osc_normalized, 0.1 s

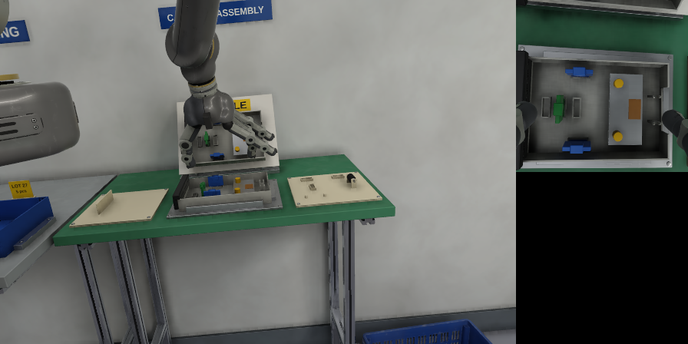R 522 176 110, 29 26 -92, 77 -63 7, 129, tips 0 -79 176, 30 125 157, 0 74 178, -30 125 157. Base. Camera 48 -560 338, 59 75 -31, 76 -64 -8

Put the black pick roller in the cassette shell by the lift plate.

[0.098, -0.069, -0.012, -0.029, 0.020, 0.000, -0.47, 0.000, 0.008, 0.000, 0.000, 0.000, 0.000, 0.000, -0.020, -0.001, 0.000, 0.000, 0.000, 0.000, 0.000, 0.000]
